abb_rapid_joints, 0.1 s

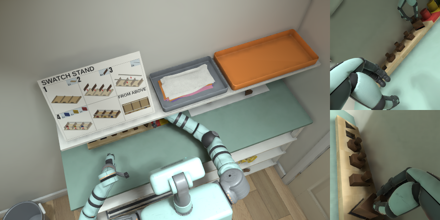R joints 71 22 -34 71 68 -74 23, 667 -1 79, 10 9 -99, 74 65 14, 10, tips 13 26 104, 18 48 106, 4 50 105. L joints 25 46 -8 142 64 -113 77, 457 230 104, 21 -2 -98, -97 9 -21, 29, tips 13 -19 104, 18 -60 105, 3 -60 105. Torso joints 172. Base. Camera -142 106 1449, 51 -15 -85, -34 -94 -4
T_ROB_R: MoveAbsJ [70.8,22.1,-34.2,71.3,68.2,-73.7,23.4], vmax, fine, tool0;
T_ROB_R: g_MoveTo 10.4;
T_ROB_R: Set_thumb [13.2,26.2,104.3];
T_ROB_R: Set_index [18.1,48.0,105.7];
T_ROB_R: Set_middle [3.6,50.4,104.9];
T_ROB_L: MoveAbsJ [25.4,46.3,-8.2,142.5,64.5,-112.9,77.5], vmax, fine, tool0;
T_ROB_L: g_MoveTo 29.0;
T_ROB_L: Set_thumb [12.8,-18.7,104.2];
T_ROB_L: Set_index [18.3,-60.4,105.2];
T_ROB_L: Set_middle [3.3,-60.2,105.2];
Set_torso [171.9];
Set_base [0.0,0.0,0.0];

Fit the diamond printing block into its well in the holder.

T_ROB_R: MoveAbsJ [71.0,22.0,-34.2,70.7,68.4,-73.8,23.2], vmax, fine, tool0;
T_ROB_R: g_MoveTo 0.0;
T_ROB_R: Set_thumb [15.5,43.0,98.3];
T_ROB_R: Set_index [16.9,36.0,101.7];
T_ROB_R: Set_middle [4.0,44.7,102.3];
T_ROB_L: g_MoveTo 28.8;
T_ROB_L: Set_thumb [13.1,-19.2,104.2];
Set_base [0.0,-0.1,0.0];
